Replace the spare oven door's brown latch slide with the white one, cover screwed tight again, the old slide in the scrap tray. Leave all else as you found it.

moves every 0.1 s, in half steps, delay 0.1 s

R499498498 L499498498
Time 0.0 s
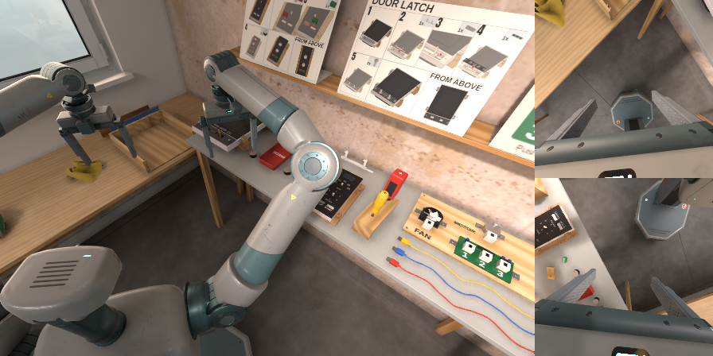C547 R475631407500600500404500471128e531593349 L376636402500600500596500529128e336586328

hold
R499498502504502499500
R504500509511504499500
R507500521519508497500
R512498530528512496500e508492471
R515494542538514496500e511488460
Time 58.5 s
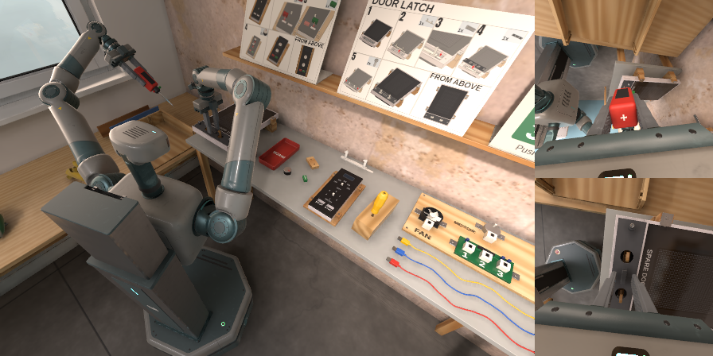C547 R437679501500600500565500576035e491597436 L363632533566571476535500594042e297622475

hold
hold
hold
R501500498500500500465
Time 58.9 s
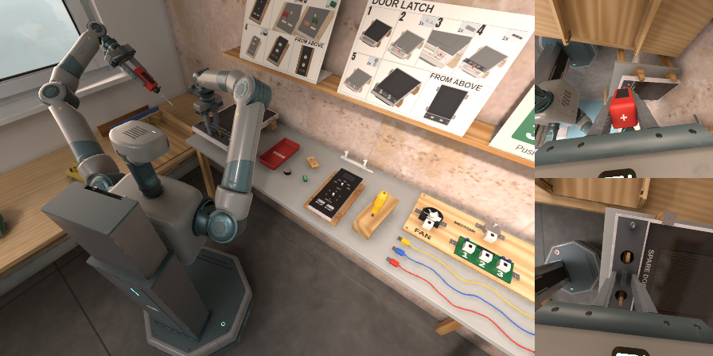C547 R437680501500600500565500576035e491597437 L363632533566571476535500594042e297622475

hold
hold
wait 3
R503494497
R503490497
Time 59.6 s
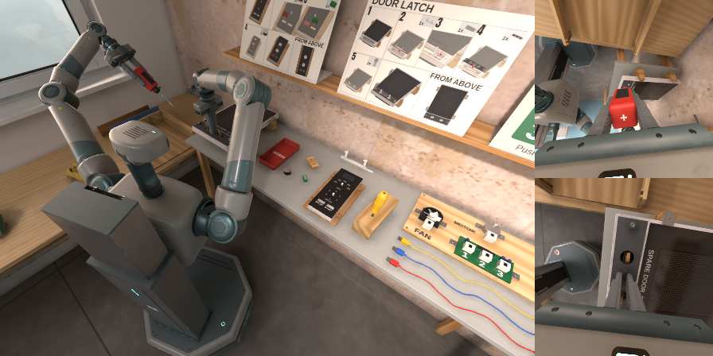C547 R437680501500600500565500576011e491597437 L363632533566571476535500594042e297622475

R503486497
R501484496
hold
R501492498
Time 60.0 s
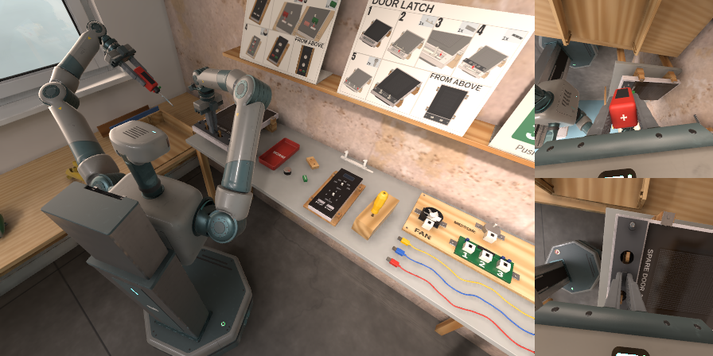C547 R437679501500600500565500576011e491597436 L363632533566571476535500594042e297622475

hold
R501496498
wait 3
R501468496e489492495
R502440499
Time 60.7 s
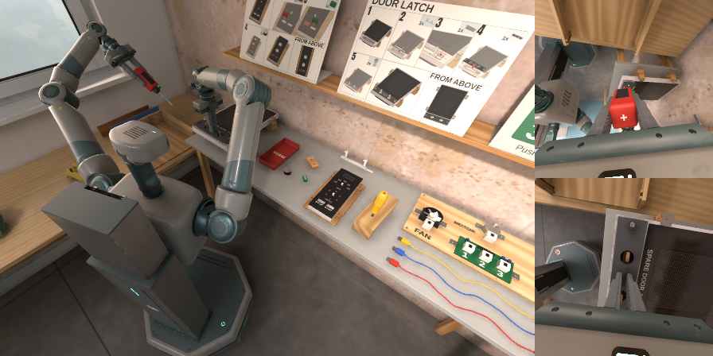C547 R437678501500600500565500576011e491597436 L363632533566571476535500594042e297622475

R510424507
R523430521
R548454549
R570480576
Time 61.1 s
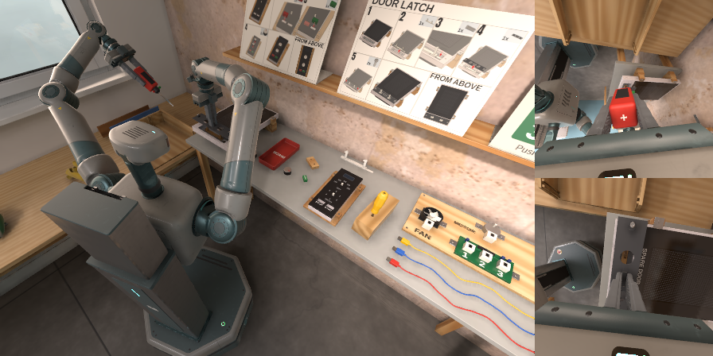C547 R438668503500600500565500576011e490595434 L363632533566571476535500594042e297622475

R585504590e502554552
R586520593e501560556 Le506494502
R573550579e504560553
R558574560
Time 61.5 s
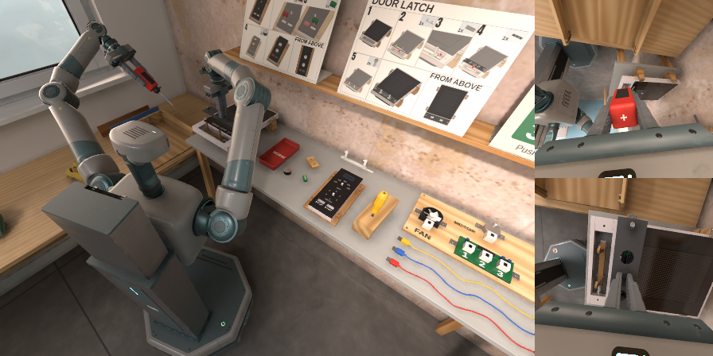C547 R450667517499600499565501576011e491602441 L363632533566571476535500594042e297621475

R537576538
R520558518
R509532505
hold
